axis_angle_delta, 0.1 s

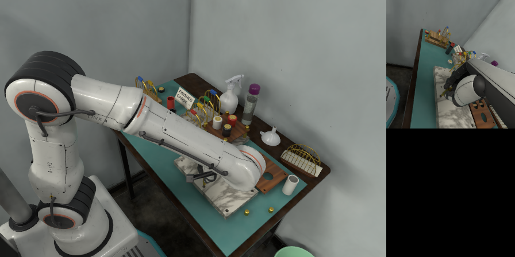R 443 -130 108, 2 11 -99, 54 83 11, 1, tips 21 55 176, 35 77 179, 9 76 177, -14 61 79, -31 60 72. Base. Camera 44 -465 808, 51 52 -69, 75 -66 5

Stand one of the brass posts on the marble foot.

position: 0.0 0.0 -0.7; rotation: -0.97 0.23 0.06 0.5; gripper: 0.0; thumb: 0.3 1.1 -0.4; index: -0.2 -0.9 -0.3; middle: 0.0 -0.2 -0.1; ring: 0.0 0.0 0.0; little: 0.1 0.0 0.0
